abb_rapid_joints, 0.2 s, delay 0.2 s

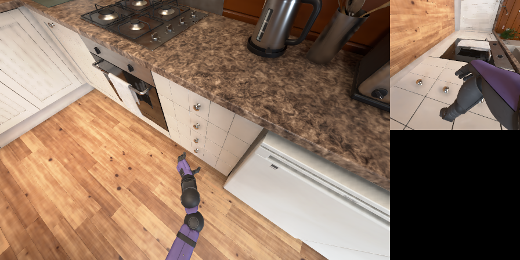R joints -9 -6 101 -37 -33 -61, 449 210 129, 78 1 -62, -1 100 1, 89, tips 15 -5 122, 21 99 121, 4 100 123, -12 101 120, -28 98 100. Torso joints 23. Base. Head 36 58. Camera 256 40 880, 43 31 -85, 59 -81 0
MoveAbsJ [-8.7,-6.3,100.6,-37.3,-32.7,-60.9], vmax, fine, tool0;
g_MoveTo 89.3;
Set_thumb [14.8,-4.8,122.2];
Set_index [20.8,98.8,120.5];
Set_middle [3.9,100.2,122.7];
Set_ring [-12.2,101.0,119.6];
Set_little [-28.2,98.2,100.3];
Set_torso [23.0];
Set_base [0.0,0.0,0.0];
Set_head [35.9,58.0];

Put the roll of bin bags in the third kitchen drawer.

Stop;
